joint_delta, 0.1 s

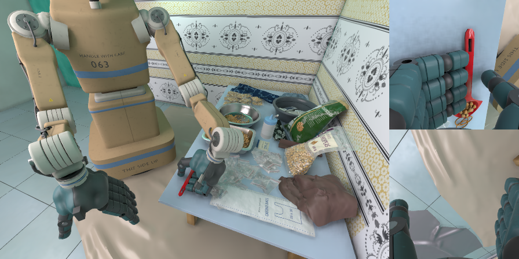R joints 62 8 75 9 -110 -74, 696 -140 59, 1 0 -100, 0 100 0, 156, tips 0 -96 181, 43 93 184, 14 93 184, -14 93 184, -43 93 184. L joints 64 19 54 -145 110 -126, 654 188 8, -30 -26 -92, -67 -63 40, 25, tips 0 61 180, 43 10 166, 14 10 166, -14 10 166, -43 10 166. Torso joints 62. Camera 1057 17 575, -74 32 -59, 40 92 -1

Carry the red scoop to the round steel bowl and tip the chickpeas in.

R500500499500500500500i500500500m500500500r500500500l500500500 L500501498499498498499t500500500i500500499m500500499r500500499l500500499
